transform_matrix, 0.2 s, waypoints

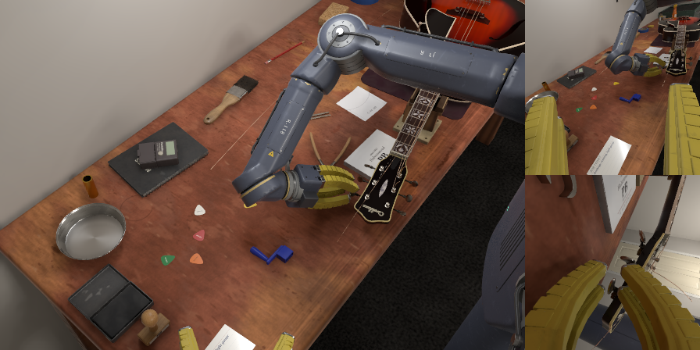R 390 -173 56, -74 -56 -37, -30 -22 93, 16. L 442 326 273, 34 -92 -18, -94 -33 -5, 110. Camera 300 581 972, 24 -60 -76, -93 -38 0
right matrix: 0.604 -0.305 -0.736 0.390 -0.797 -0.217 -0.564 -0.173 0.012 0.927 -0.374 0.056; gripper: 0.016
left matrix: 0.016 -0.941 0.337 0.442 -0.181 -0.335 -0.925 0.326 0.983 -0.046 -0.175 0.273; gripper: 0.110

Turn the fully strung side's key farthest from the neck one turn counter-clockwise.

right matrix: 0.603 -0.305 -0.737 0.384 -0.797 -0.217 -0.563 -0.179 0.012 0.927 -0.374 0.054; gripper: 0.000
left matrix: 0.016 -0.941 0.337 0.443 -0.181 -0.334 -0.925 0.325 0.983 -0.046 -0.176 0.274
